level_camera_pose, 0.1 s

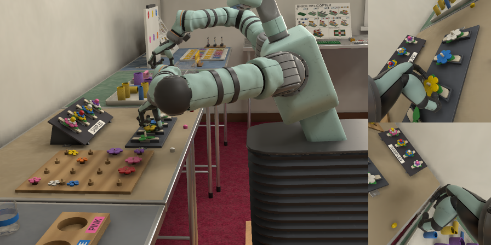R -96 301 1774, 0 100 0, -100 0 -4, 17, tips 14 18 90, 14 60 91, 6 36 62. L -125 433 1439, 3 100 3, 79 -1 -61, 23, tips 13 -14 91, 14 -62 91, 5 -37 53. Base. Camera 453, -1 28 96, 100 4 0
R476575694500600500400500496017t500500500i500500500m500500500 L469608610503600503579499439023t500500500i500500500m500500500 B500500500

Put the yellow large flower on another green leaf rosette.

Rm500500499 L469608610503600503579499439029t498504500i499496500
